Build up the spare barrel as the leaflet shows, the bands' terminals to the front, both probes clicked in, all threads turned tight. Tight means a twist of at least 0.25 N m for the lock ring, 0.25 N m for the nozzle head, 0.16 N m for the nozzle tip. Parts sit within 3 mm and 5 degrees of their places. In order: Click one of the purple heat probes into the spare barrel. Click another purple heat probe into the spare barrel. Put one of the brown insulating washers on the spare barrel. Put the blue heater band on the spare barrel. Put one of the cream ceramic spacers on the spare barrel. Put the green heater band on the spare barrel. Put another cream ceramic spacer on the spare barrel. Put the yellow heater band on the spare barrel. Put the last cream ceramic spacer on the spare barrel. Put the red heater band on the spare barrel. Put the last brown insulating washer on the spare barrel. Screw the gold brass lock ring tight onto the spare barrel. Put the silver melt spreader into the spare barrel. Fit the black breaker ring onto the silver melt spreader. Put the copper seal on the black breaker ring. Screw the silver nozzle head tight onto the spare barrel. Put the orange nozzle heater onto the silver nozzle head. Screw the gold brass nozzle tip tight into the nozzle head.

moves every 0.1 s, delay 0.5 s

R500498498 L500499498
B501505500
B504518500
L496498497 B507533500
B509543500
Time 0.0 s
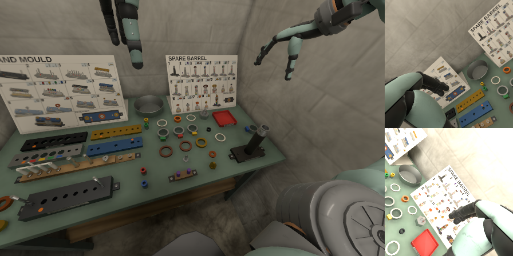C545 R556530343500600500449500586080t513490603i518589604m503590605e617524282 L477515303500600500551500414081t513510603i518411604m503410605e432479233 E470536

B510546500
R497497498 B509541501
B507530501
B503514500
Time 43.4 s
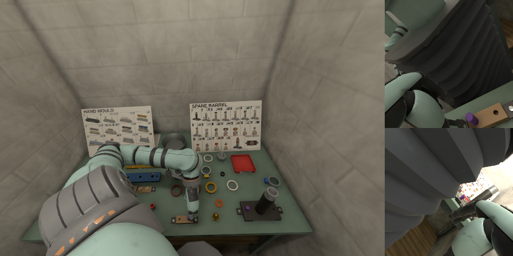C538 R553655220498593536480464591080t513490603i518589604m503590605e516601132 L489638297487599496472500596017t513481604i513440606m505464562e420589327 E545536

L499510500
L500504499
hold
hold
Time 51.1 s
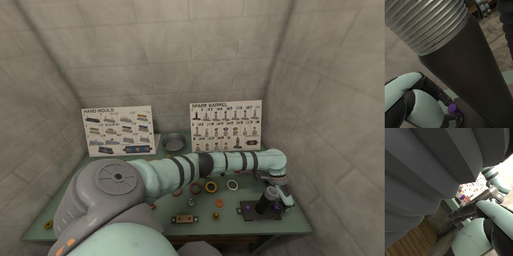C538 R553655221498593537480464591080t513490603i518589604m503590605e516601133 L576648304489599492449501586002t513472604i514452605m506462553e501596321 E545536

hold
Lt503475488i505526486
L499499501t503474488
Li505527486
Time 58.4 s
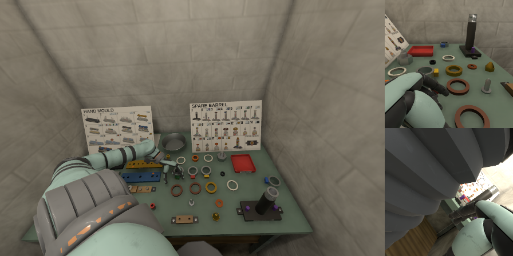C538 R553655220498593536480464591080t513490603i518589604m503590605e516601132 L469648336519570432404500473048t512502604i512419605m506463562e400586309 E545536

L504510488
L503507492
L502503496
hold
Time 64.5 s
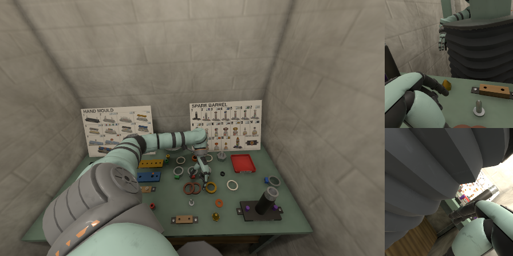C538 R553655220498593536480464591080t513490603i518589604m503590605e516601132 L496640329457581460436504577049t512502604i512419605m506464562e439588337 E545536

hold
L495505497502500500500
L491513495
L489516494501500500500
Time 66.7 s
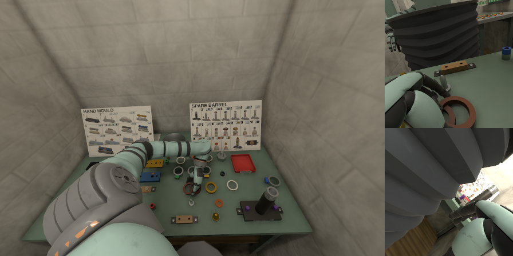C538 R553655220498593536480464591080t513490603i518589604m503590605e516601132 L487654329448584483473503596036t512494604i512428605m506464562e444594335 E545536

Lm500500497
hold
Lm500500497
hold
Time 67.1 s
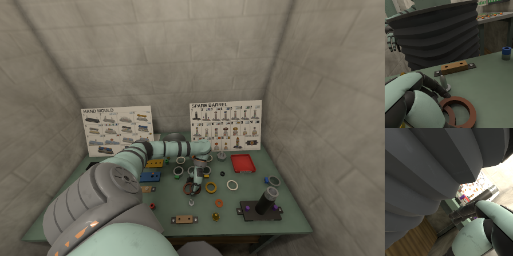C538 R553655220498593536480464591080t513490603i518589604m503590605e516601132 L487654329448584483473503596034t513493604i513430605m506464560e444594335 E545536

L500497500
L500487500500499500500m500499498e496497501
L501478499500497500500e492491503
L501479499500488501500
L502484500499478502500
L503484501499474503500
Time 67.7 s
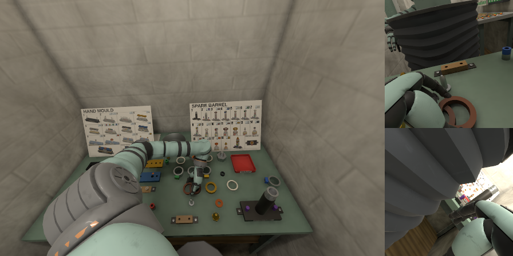C538 R553655220498593536480464591080t513490603i518589604m503590605e516601132 L487654329448584483473503596034t512493605i513430605m506464555e444594335 E545536

L505480500499474503500
L508477498498474502500
L511475496498473502500
L515474495498473502500
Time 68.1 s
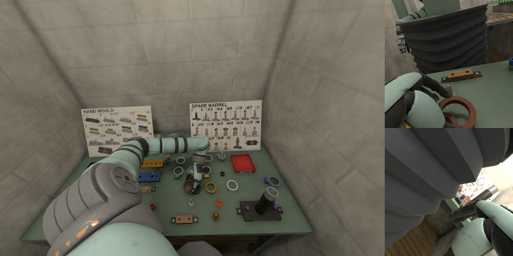C538 R553655220498593536480464591080t513490603i518589604m503590605e516601132 L488647329450584476460502592034t512493605i513430605m506463553e440591336 E545536

L519473494498474501500t503480498m500500499
L523473492497474501500
L527473490497474501500e487496495
L531474489497474501500
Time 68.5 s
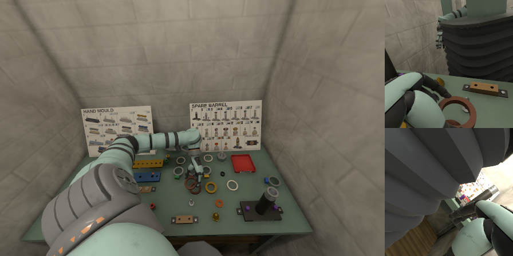C538 R553655220498593536480464591080t513490603i518589604m503590605e516601132 L491638328461581457427502569034t512493605i513430605m506463553e431586335 E545536

L534474488497473500500
L538475487497473500500
L541477485498473500500
L545478483498473500500
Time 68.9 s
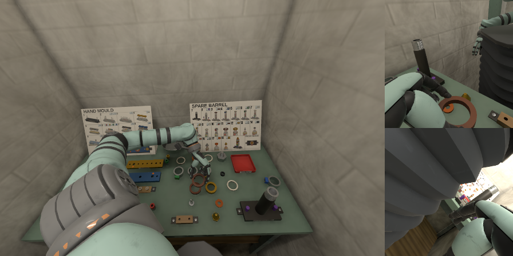C538 R553655220498593536480464591080t513490603i518589604m503590605e516601132 L501627325479579442406501535034t514493605i513430605m506463553e424582333 E545536

L548479482497474499500e520503509
L550482482497474498500e529514508
L552485480498474498500e540526505
L553489480499475498500t500481497i501519497e550539499
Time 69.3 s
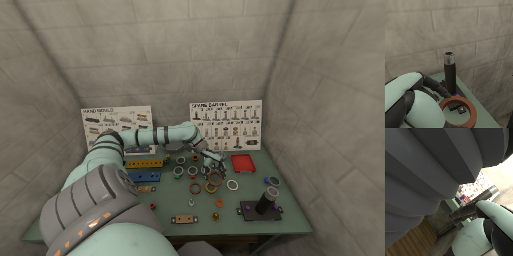C538 R553655220498593536480464591080t513490603i518589604m503590605e516601132 L517616319503576435400500495034t514493605i513430605m506463552e421580333 E545536

L551494482499476498500e555543490
L540503485499480498500
L526509489500486498500
L512507494500492499500
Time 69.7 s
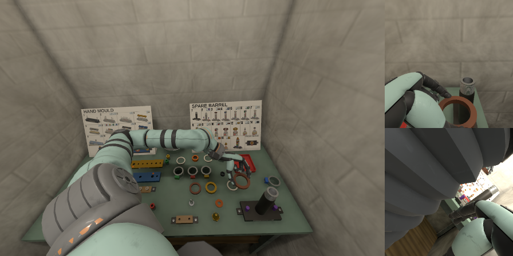C538 R553655220498593536480464591080t513490603i518589604m503590605e516601132 L539608312529574439410499457034t514493605i513430605m506463552e430581337 E545536

hold
hold
hold
hold
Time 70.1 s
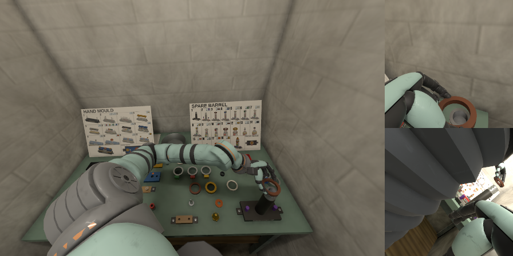C538 R553655220498593536480464591080t513490603i518589604m503590605e515601132 L559608306548571449427499431034t514493604i513430605m506463552e451598334 E545536

hold
L500506500501500499500
L499514500502500499500
L499519500
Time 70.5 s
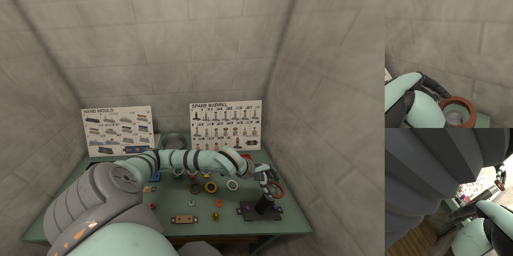C538 R553655220498593536480464591080t513490603i518589604m503590605e516601132 L561609305551571451431500428034t514493604i513430605m506463552e455602331 E545536

L499522500
L499524500
L500525500
L500530499
L500536499
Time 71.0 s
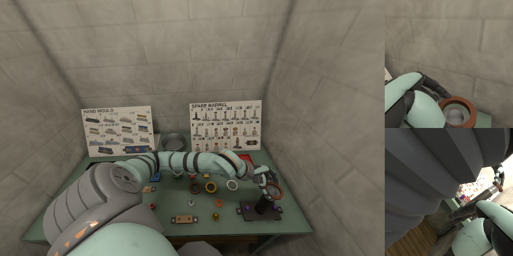C538 R553655220498593536480464591080t513490603i518589604m503590605e516601132 L561612305551571452431501428034t513493604i513430605m506463552e453604329 E545536

L500539500
L499540500
L499536500
L499530500
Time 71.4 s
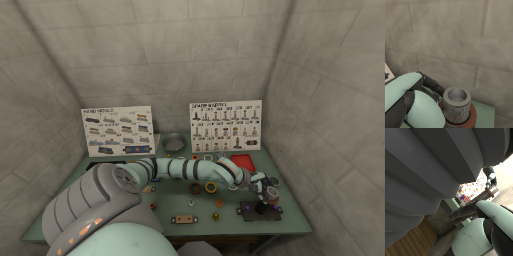C538 R553655220498593536480464591080t513490603i518589604m503590605e516601132 L561624305551571452431501428034t513493604i513430605m506463552e451608325 E545536

L500522500
L500513500
L499506500
Lt499481498
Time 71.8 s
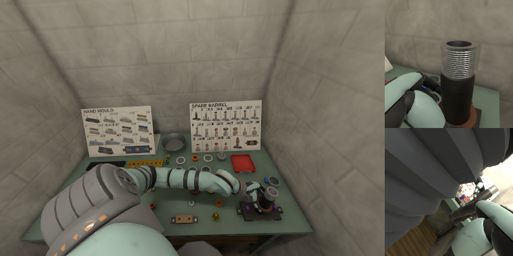C538 R553655220498593536480464591080t513490603i518589604m503590605e516601132 L561641305551571452431501428034t513493604i513430605m506463552e449613318 E545536

L500501500500500500500
hold
hold
Lt498486499i501514499
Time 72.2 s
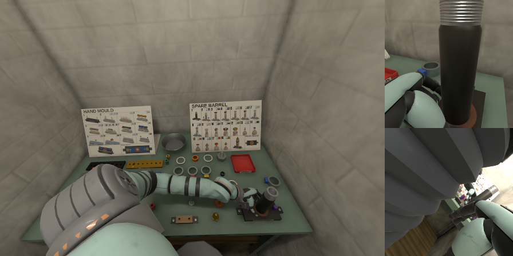C538 R553655220498593536480464591080t513490603i518589604m503590605e516601132 L561652305551571452431502428034t514493604i513430605m506463552e448616315 E545536

Lt499495500i500505500
Lt500501500i500499500
Lt500501500i500499500
L500500500t500502500i500498500
Lt499502500i499497500
Lt499505500i500494500m500500502
Lt497507500i499491500m500500505
Li499491500
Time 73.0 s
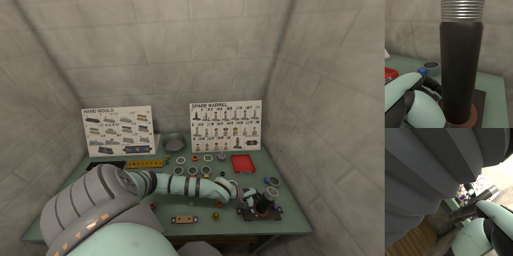C538 R553655221498593536480464591080t513490603i518589604m503590605e516601133 L561652306552571452431502428036t515495604i514429605m506463552e449616315 E545536

Lt496505500i499494499m500500505
Lt495503500i499500500m500500505
Lt497495501i500505501
Lt497487501i500512502m500501501
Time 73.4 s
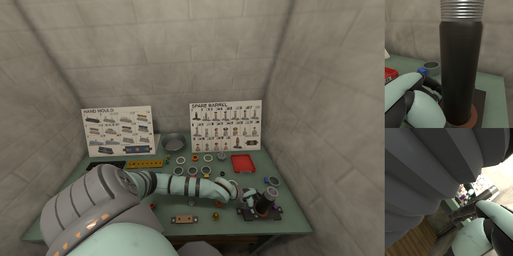C538 R553655221498593536480464591080t513490603i518589604m503590605e516601132 L561652306552571452431502428041t516497604i514425606m506463553e448616315 E545536

Lt498479500i501518501m500500497
L499498501i501517500m500500497
L497492507501502501500t498486499m500500497e499489516
L496485513503506503500t498495499i500503500m500500497e501477530
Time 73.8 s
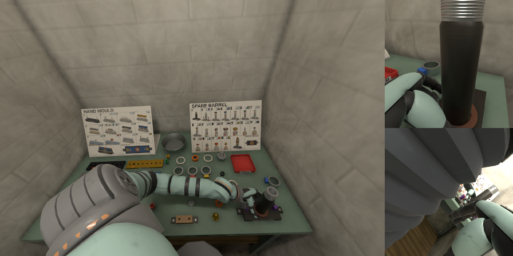C538 R553655220498593536480464591080t513490603i518589604m503590605e516601132 L561652306552571452431502428049t515502605i513419605m506463560e448616315 E545536

L500482516507514506500t499497500i500499500
L506485515511521508500t499501499i499493499m500500505
L510488514512523509500t499510499i499490498m500500505
L511488513513524509500i499492499m499500505
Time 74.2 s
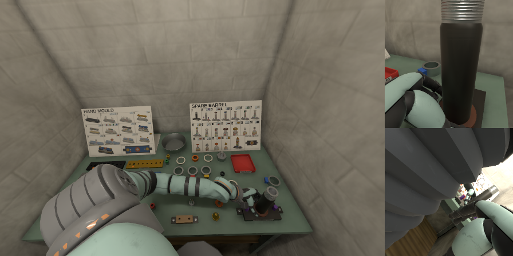C538 R553655221498593537480464591080t513490603i518589604m503590605e516601133 L560651306551571452430502428034t515493606i513429607m506463558e448616315 E545536

L512487512515524507500m499500502
L512488511515524505500
L513490510515524504500m500500501
L513491510515523503500e528480503
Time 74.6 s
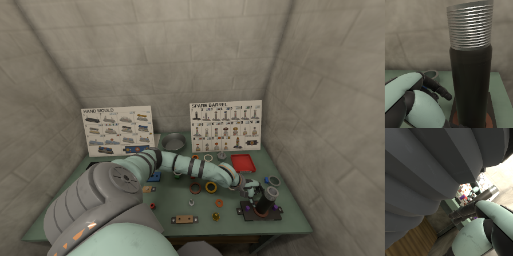C538 R553655220498593536480464591080t513490603i518589604m503590605e516601132 L561646311533581452415502447033t513492605i513429606m506463559e453601331 E545536

L513492509516523501500
L513493508516524500500
L513495509516524498500
L512495508515523497500
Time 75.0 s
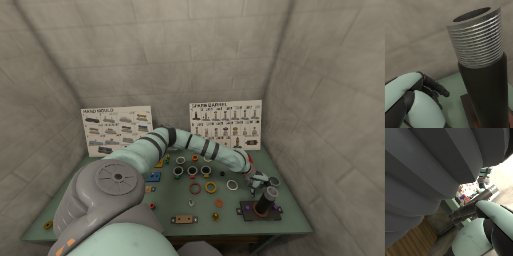C538 R553655220498593536480464591080t513490603i518589604m503590605e515601132 L565642317509593464402502481045t512499604i512422605m505463562e468582343 E545536

L512496508515523495500
L512496508515523494500
L512498508514523493500
L512499508513524491500
